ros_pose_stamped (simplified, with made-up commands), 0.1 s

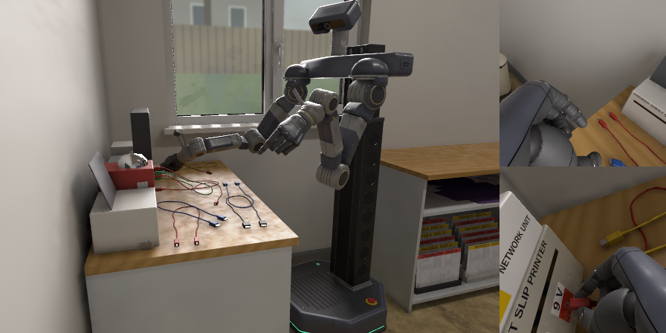R 671 -445 797, 85 -17 -51, -30 -94 -18, 0, tips 7 41 121, 16 60 126, 7 45 63, -10 42 57, -22 41 51. L 524 266 997, 57 -46 -68, -64 -77 -1, 19, tips 15 -23 124, 15 -71 125, 6 -43 74, -10 -40 66, -22 -39 59. Base. Camera 1008 1091 1175, -46 -86 -23, -88 47 0
right_pose: {position: {x: 0.6710, y: -0.4451, z: 0.7974}, orientation: {x: -0.849, y: 0.179, z: -0.497, w: 0.003}}
right_gripper: {position: 0.0000}
right_thumb: {thumb_x: 0.0068, thumb_y: 0.0415, thumb_z: 0.1213}
right_index: {index_x: 0.0158, index_y: 0.0605, index_z: 0.1262}
right_middle: {middle_x: 0.0069, middle_y: 0.0452, middle_z: 0.0626}
right_ring: {ring_x: -0.0101, ring_y: 0.0416, ring_z: 0.0565}
right_little: {little_x: -0.0217, little_y: 0.0412, little_z: 0.0512}
left_pose: {position: {x: 0.5240, y: 0.2661, z: 0.9969}, orientation: {x: 0.862, y: -0.313, z: 0.376, w: 0.132}}
left_gripper: {position: 0.0191}
left_thumb: {thumb_x: 0.0153, thumb_y: -0.0230, thumb_z: 0.1243}
left_index: {index_x: 0.0153, index_y: -0.0709, index_z: 0.1254}
left_middle: {middle_x: 0.0064, middle_y: -0.0434, middle_z: 0.0738}
left_ring: {ring_x: -0.0101, ring_y: -0.0402, ring_z: 0.0657}
left_little: {little_x: -0.0216, little_y: -0.0388, little_z: 0.0595}
base: {forward: 0.0000, left: 0.0000, turn_left: 0.000}

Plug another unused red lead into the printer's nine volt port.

right_pose: {position: {x: 0.6820, y: -0.4430, z: 0.7985}, orientation: {x: -0.848, y: 0.171, z: -0.502, w: 0.008}}
right_thumb: {thumb_x: 0.0199, thumb_y: 0.0740, thumb_z: 0.1039}
right_index: {index_x: 0.0240, index_y: 0.0187, index_z: 0.1017}
right_middle: {middle_x: 0.0069, middle_y: 0.0452, middle_z: 0.0622}
right_ring: {ring_x: -0.0101, ring_y: 0.0436, ring_z: 0.0555}
right_little: {little_x: -0.0213, little_y: 0.0414, little_z: 0.0509}
left_pose: {position: {x: 0.5256, y: 0.2658, z: 0.9959}, orientation: {x: 0.863, y: -0.313, z: 0.375, w: 0.132}}
left_gripper: {position: 0.0192}
left_thumb: {thumb_x: 0.0153, thumb_y: -0.0231, thumb_z: 0.1243}
left_middle: {middle_x: 0.0064, middle_y: -0.0435, middle_z: 0.0740}
left_ring: {ring_x: -0.0102, ring_y: -0.0402, ring_z: 0.0653}
left_little: {little_x: -0.0209, little_y: -0.0395, little_z: 0.0589}
base: {forward: 0.0001, left: 0.0000, turn_left: 0.000}
